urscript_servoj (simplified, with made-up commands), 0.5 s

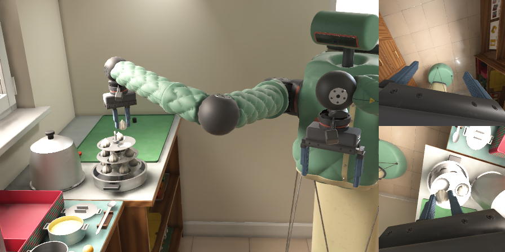R joints 101 -8 81 115 -103 -95 17, 488 -687 244, 0 0 -100, 82 -58 0, 30. L joints 112 42 -91 110 110 -98 69, 686 134 322, 0 0 -100, 0 -100 0, 110. Torso joints 528. Base. Camera 1647 389 830, -77 -52 -36, -54 84 -5
right: servoj([1.7563, -0.1356, 1.4082, 2.0073, -1.8062, -1.6631, 0.2910])
right: rq_move(185)
left: servoj([1.9600, 0.7412, -1.5843, 1.9203, 1.9202, -1.7019, 1.2009])
left: rq_move(0)
set_torso([0.528])
set_base([0.000, 0.000, 0.0000])

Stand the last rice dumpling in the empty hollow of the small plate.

right: servoj([1.7547, -0.1382, 1.4100, 2.0055, -1.8036, -1.6649, 0.2955])
right: rq_move(187)
set_base([0.000, 0.000, 0.0006])
